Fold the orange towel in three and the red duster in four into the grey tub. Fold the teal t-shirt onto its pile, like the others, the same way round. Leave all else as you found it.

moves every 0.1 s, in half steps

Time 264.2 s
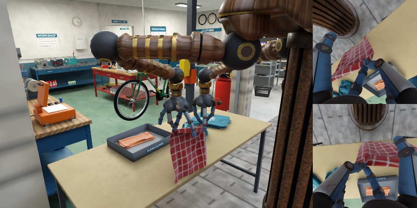C517 R565624550500600500401500515000t500491678i616500677m498509679r384500677e646540613 L520616510500600500431500428000t500505678i616500677m489496681r385500677e455508438

R454486552e487476504 L456488551e502490513
R459496547e489492501 L458496545e501498515
R468498538e491494500 L467498536
R479498526 L477498527
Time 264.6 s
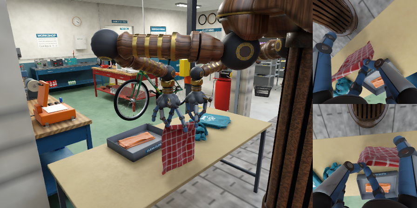C517 R557623560501600500401501515000t500491678i616500677m498509679r384500677e644536614 L511616520501600500431500428000t500505678i616500677m489496681r385500677e456506441

R490498512 L491498513
L501498502501500502500
hold
hold
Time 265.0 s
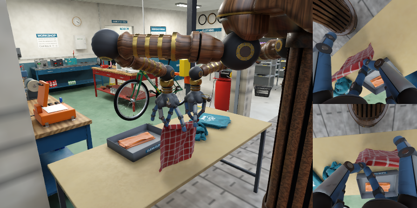C517 R556623561500600500401500515000t500491678i616500677m498509679r384500677e644536614 L511616521500600500431500428000t500505678i616500677m489496681r385500677e456506441

hold
hold
hold
hold
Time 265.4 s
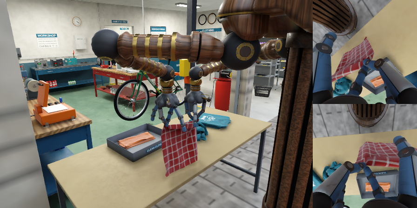C517 R556623561500600500401500515000t500491678i616500677m498509679r384500677e644536614 L511616521500600500431500428000t500505678i616500677m489496681r385500677e456506441

hold
hold
hold
hold
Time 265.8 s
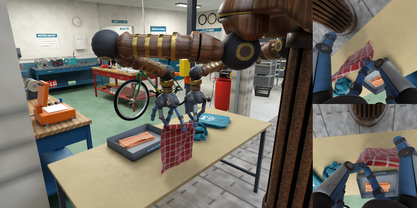C517 R556623561500600500401500515000t500491678i616500677m498509679r384500677e644536614 L511616521500600500431500428000t500505678i616500677m489496681r385500677e456506441

hold
hold
hold
hold
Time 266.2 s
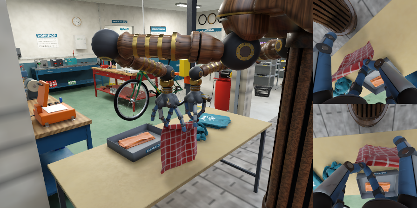C517 R556623561500600500401500515000t500491678i616500677m498509679r384500677e644536614 L511616521500600500431500428000t500505678i616500677m489496681r385500677e456506441

hold
hold
hold
hold
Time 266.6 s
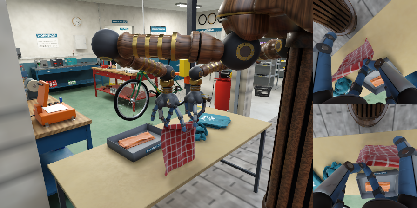C517 R556623561500600500401500515000t500491678i616500677m498509679r384500677e644536614 L511616521500600500431500428000t500505678i616500677m489496681r385500677e456506441

hold
hold
hold
hold
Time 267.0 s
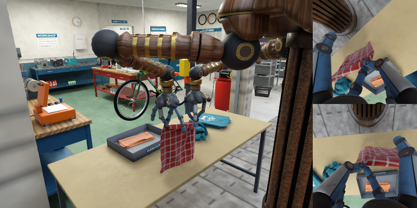C517 R556623561500600500401500515000t500491678i616500677m498509679r384500677e644536614 L511616521500600500431500428000t500505678i616500677m489496681r385500677e456506441

hold
hold
hold
hold
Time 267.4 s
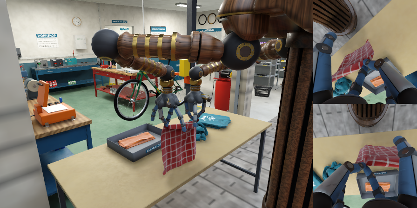C517 R556623561500600500401500515000t500491678i616500677m498509679r384500677e644536614 L511616521500600500431500428000t500505678i616500677m489496681r385500677e456506441

hold
hold
hold
hold
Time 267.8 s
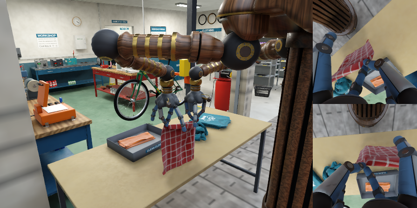C517 R556623561500600500401500515000t500491678i616500677m498509679r384500677e644536614 L511616521500600500431500428000t500505678i616500677m489496681r385500677e456506441

hold
hold
hold
hold
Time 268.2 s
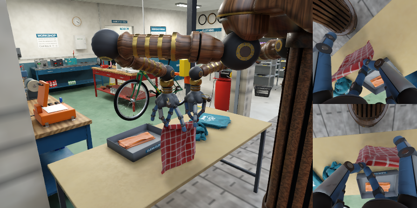C517 R556623561500600500401500515000t500491678i616500677m498509679r384500677e644536614 L511616521500600500431500428000t500505678i616500677m489496681r385500677e456506441

hold
R496510506 L494510505
R488524517 L486522513
R483536524 L482534522
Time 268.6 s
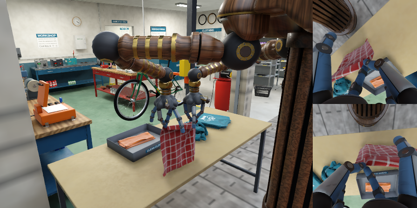C517 R554627563500600500401500515000t500491678i616500677m498509679r384500677e643537613 L508619523500600500431500428000t500505678i616500677m489496681r385500677e456508442

R478542528500502500500 L476542528
R475546530e483520493 L474546528e503530525
R473546531e483518493 L475546530
R474544528e480518492 L475544530
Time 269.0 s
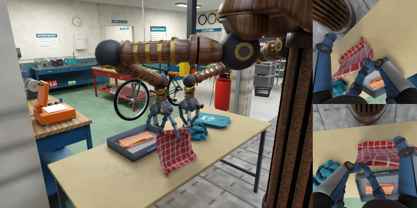C517 R547637570501600500401501515000t500492678i616500677m498509679r384500677e640541612 L502630531500600500431500428000t500505678i616500677m489496681r385500677e456515447

R476544528 L476544528
R475544530 L474542528
R475542530 L475544530
R475544530 L473544531
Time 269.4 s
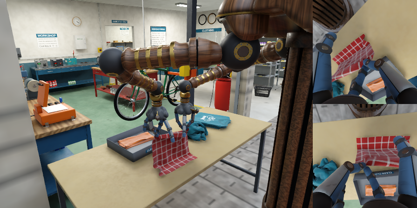C517 R541647577501600500401501515000t500492678i616500677m498509679r384500677e636546610 L496640537500600500431500428000t500505678i616500677m489496681r385500677e458522451

R473544531 L475544530
R473542531 L473542531e511532528
R475542530 L473544531e513532531
R475542530 L473542531e514530533
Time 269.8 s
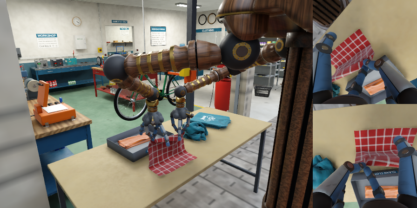C517 R535658585501600500401501515000t500492678i616500677m498509679r384500677e632551607 L490650545500600500431500428000t500505678i616500677m489496681r385500677e460529457

R475542530 L475542530
R474540533e467518483 L473542531
R473540531e464516482 L474542528
R476538528 L476538528
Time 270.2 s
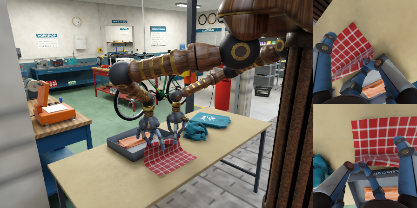C517 R529667592501600500401501515000t500492678i616500677m498509679r384500677e625555603 L483660552500600500431500428000t500505678i616500677m489496681r385500677e463536463

R478532524 L478534524
R484522521 L483524520
R490516512 L490518512
R498508505 L495508504
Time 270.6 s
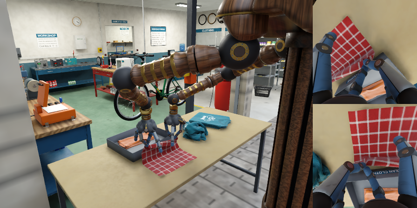C517 R525673596500600500401500516000t500492678i616500677m498509679r384500677e621559600 L480666556500600500431500428000t500505678i616500677m489496681r385500677e466542466

hold
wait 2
L502498499
hold
hold
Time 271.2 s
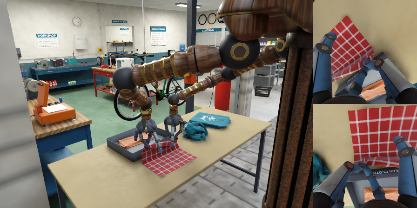C517 R525673596500600500401500516000t500492678i616500677m498509679r384500677e621559600 L480666556500600500431500428000t500505678i616500677m489496681r385500677e466542466

hold
hold
R508498489496500497500 L510500488
R515500481493500495500 L518502478
R523502475491500491500 L527506469500498500500e497504490
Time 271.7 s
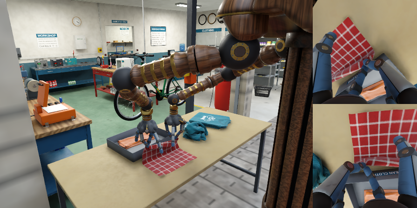C517 R527673594502600498401502515000t500492678i616500677m498509679r384500677e621560600 L481666554500600500431500428000t500505678i616500677m489496681r385500677e465542465

R527504469488500488500 L531510463e497504488
R529506468485500487500 L532512462e497506488
R527508469486500489500 L532516462e498510487
R527512469488500488500 L532520464
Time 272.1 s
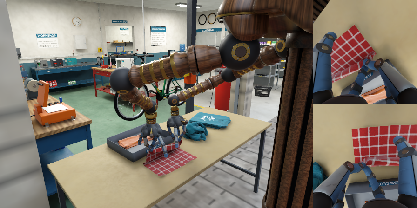C517 R533674587510599488402512515000t500492678i616500677m498509679r384500677e621562599 L488669546500600500431500427000t500505678i616500677m489496681r385500677e464542461

R526516472488500488500 L532524466
R524518472488500490500e484514486 L532528466
R524520472488498490500 L529530468
R527522473488500488500 L527532469
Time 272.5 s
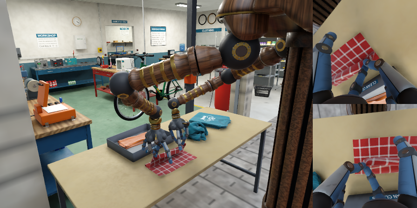C517 R538678581519596479403521513000t500492678i616500677m498509679r384500677e620565597 L494676539500600500431500427000t500505678i616500677m489496681r385500677e464546457

R525524474488500488500 L528532471
R523524478490500489500 L525532474e507520501
R518524478491500491500 L520530477
R514518484492500493500 L516522483
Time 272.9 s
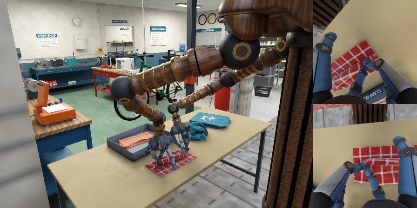C517 R543684576526592471405530511000t500492678i616500677m498509679r384500677e617570593 L499683533500600500431500427000t500505678i616500677m489496681r385500677e465551456

R513512489 L512516488
R506506495499500498500m502458465 L508508494
hold
R502498499 L502498499
